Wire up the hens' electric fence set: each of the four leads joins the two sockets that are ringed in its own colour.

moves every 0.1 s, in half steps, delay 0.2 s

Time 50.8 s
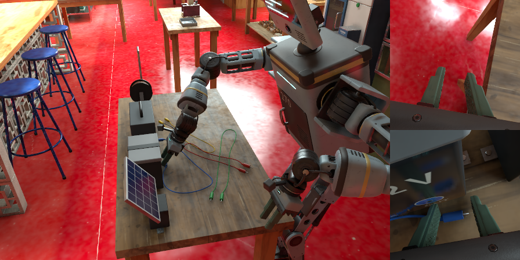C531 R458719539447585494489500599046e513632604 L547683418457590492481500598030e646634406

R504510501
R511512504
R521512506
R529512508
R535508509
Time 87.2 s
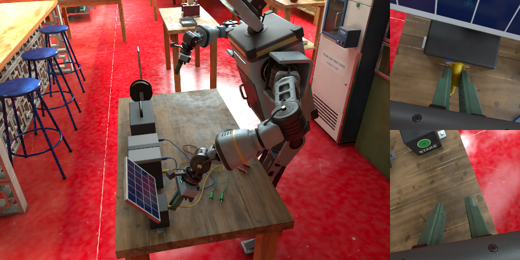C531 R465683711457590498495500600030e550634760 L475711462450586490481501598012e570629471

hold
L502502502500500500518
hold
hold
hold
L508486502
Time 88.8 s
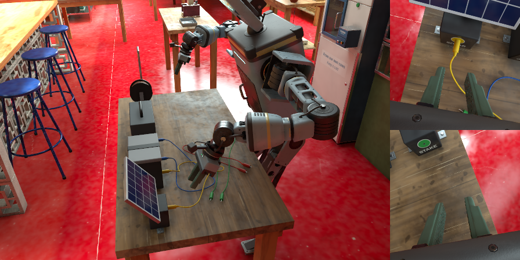C531 R465683711457590498495500600030e550634760 L494686466449586490480500598030e598629472

L514506503
hold
hold
hold
B499503500
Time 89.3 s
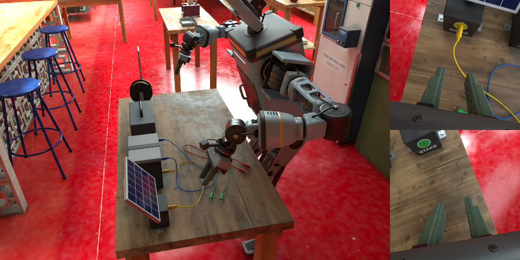C531 R465683711457590498495500600030e550634760 L502686467449586490480500598030e606631473

B499507500
B498512500
B497516500
B497521500
B496525500
B495528500
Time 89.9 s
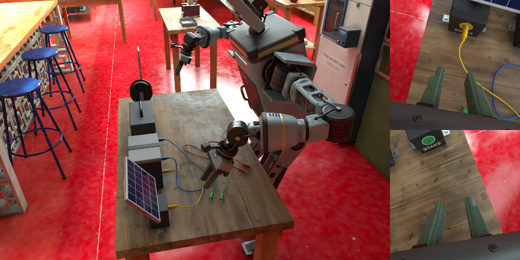C531 R466683707457590498495500600030e552634756 L504686463450586490480500598030e608631469

B495531500
B495533500
B495535499
B494536499
B494537500
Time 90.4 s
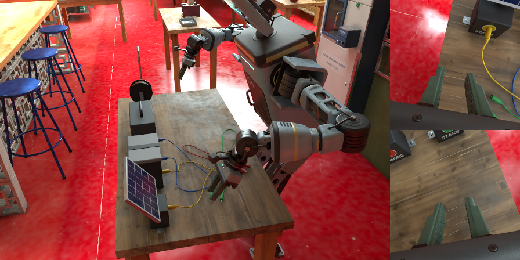C531 R472683692457590498495500600030e557634741 L509686448450586490480500598030e613630454

B494537500
B494537500
B494535500
B494533500
B495531500
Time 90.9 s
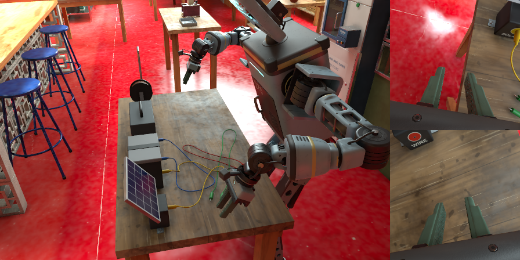C531 R479683673457590498495500600030e565634722 L516686429450586490481500598030e620630435

B496528500
B496525500
B496521500
B497516500
B498512500
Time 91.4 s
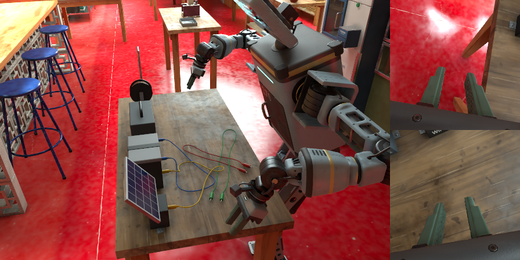C531 R485683658457590498495500600030e570634706 L522686414450586490481500598030e626631420

B499507499
hold
hold
hold
hold
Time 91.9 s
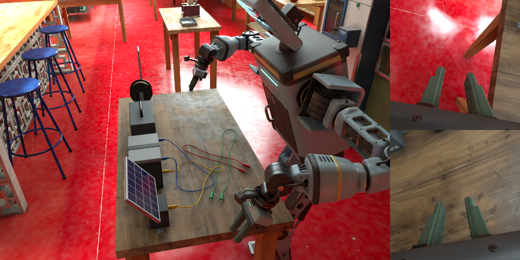C531 R487683652457590498496500600030e573634701 L524686408449586490481500598030e628631414

hold
R493510474500522500500
R490520449500544500500
R494522438502554500500
R504520438502558502500
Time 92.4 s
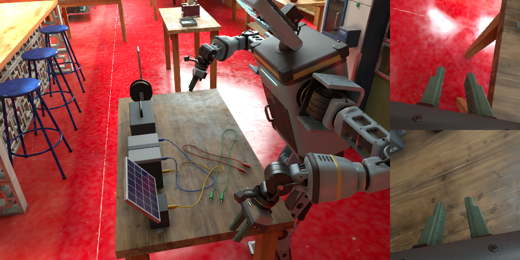C531 R487684651457590501502500600030e570633701 L524685409449586490481500598030e628630414

R515518436502562502500
R523518433502564502500
R530516432502566502500
R536516432502568500500
R539514428502570500500
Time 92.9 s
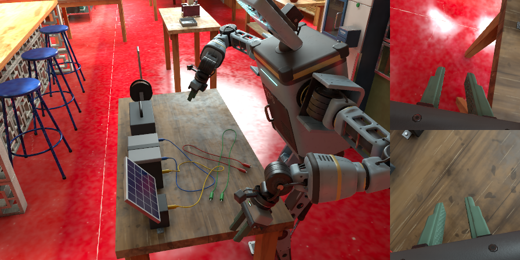C531 R489689633462589524553500585030e538623690 L524686409450586490481500598030e628630414

R543514427502572502500e408498400
R545514427502572502500
R547514428502572500500
R547516428502572500500e451512409
R545516427502570500500e463512421
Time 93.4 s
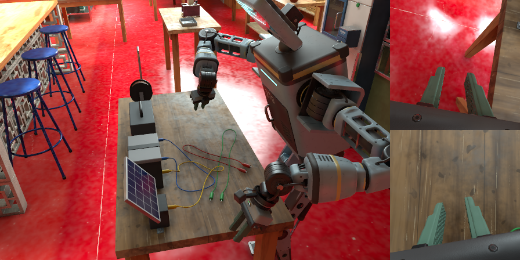C531 R500694613483588544594500535030e511622664 L524686409450586490481500598030e628630414

R545514427502570500500e473520431
R547516426502570500500
R545516425502570500500
R545514425502572500500
R545514425500570500500
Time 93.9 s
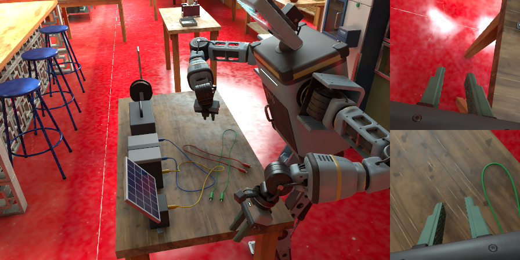C531 R513698593515587547595500470030e501627642 L524686409450586490481500598030e628630414

R545516425500570498500
R545516425500570498500
R546516423502572498500
R544516423502572500500e499520484
R544516423500570500500e500518488
